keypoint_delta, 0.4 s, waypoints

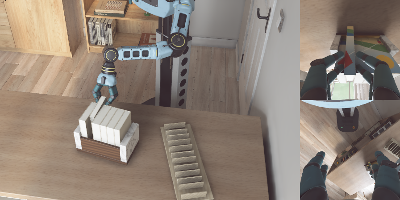R -118 793 1703, 0 100 0, 65 0 -76, 112, tips 19 -66 131, 19 66 131, -19 66 131, -19 -66 131. L -205 1110 1287, -15 91 -39, 94 1 -35, 27, tips 18 22 130, 19 -22 130, -19 -22 131, -19 22 131. Base. Camera 1299, 0 65 76, 100 0 0

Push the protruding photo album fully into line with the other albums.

R500500500 L505501515504500497496500500t500502501i500498501m500498500r500502500 B500500500
